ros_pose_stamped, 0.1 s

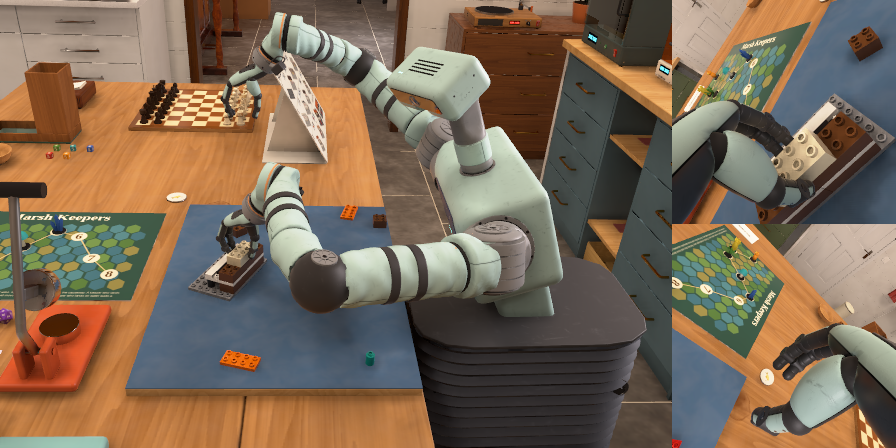R 593 -248 287, 0 0 -100, 99 -17 0, 39, tips 13 13 105, 21 65 105, 5 65 105. L 581 6 85, -1 -1 -100, -90 43 1, 31, tips 13 -16 105, 20 -60 105, 5 -60 105. Base. Camera 442 1098 775, -4 -87 -50, -100 3 3
right_pose: {position: {x: 0.5927, y: -0.2478, z: 0.2871}, orientation: {x: -0.766, y: -0.643, z: -0.001, w: 0.001}}
right_gripper: {position: 0.0392}
right_thumb: {thumb_x: 0.0130, thumb_y: 0.0132, thumb_z: 0.1046}
right_index: {index_x: 0.0206, index_y: 0.0651, index_z: 0.1051}
right_middle: {middle_x: 0.0051, middle_y: 0.0651, middle_z: 0.1055}
left_pose: {position: {x: 0.5805, y: 0.0059, z: 0.0850}, orientation: {x: 0.536, y: -0.844, z: 0.002, w: 0.009}}
left_gripper: {position: 0.0312}
left_thumb: {thumb_x: 0.0130, thumb_y: -0.0165, thumb_z: 0.1047}
left_index: {index_x: 0.0202, index_y: -0.0604, index_z: 0.1054}
left_middle: {middle_x: 0.0049, middle_y: -0.0602, middle_z: 0.1052}
base: {forward: 0.0000, left: 0.0000, turn_left: 0.000}

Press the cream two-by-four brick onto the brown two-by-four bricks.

right_pose: {position: {x: 0.5928, y: -0.2655, z: 0.3044}, orientation: {x: -0.766, y: -0.643, z: 0.001, w: 0.000}}
right_gripper: {position: 0.0391}
right_thumb: {thumb_x: 0.0129, thumb_y: 0.0125, thumb_z: 0.1046}
right_index: {index_x: 0.0205, index_y: 0.0655, index_z: 0.1051}
left_pose: {position: {x: 0.5807, y: 0.0051, z: 0.0990}, orientation: {x: 0.536, y: -0.844, z: 0.002, w: 0.009}}
left_gripper: {position: 0.0457}
left_thumb: {thumb_x: 0.0130, thumb_y: -0.0087, thumb_z: 0.1037}
left_index: {index_x: 0.0202, index_y: -0.0680, index_z: 0.1054}
left_middle: {middle_x: 0.0049, middle_y: -0.0679, middle_z: 0.1052}
